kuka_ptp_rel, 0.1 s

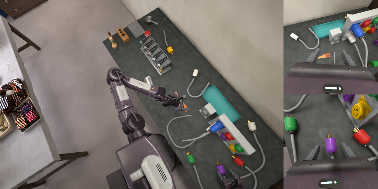R joints 18 50 -29 75 -68 -5 8, 463 -293 94, 13 49 -86, 97 -23 1, 74. L joints 57 89 -85 134 -24 -28 92, 445 243 279, 63 -23 -75, -34 -94 0, 74. Torso joints 899. Base. Camera 170 75 1393, 2 33 -94, 89 -44 -13

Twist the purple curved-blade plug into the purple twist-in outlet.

R: PTP_REL {A1 -0.04, A2 -0.37, A3 -0.31, A4 -0.94, A5 0.46, A6 0.27, A7 -1.06}
L: PTP_REL {A1 0.00, A2 0.02, A3 0.00, A4 0.05, A5 0.01, A6 -0.04, A7 0.00}
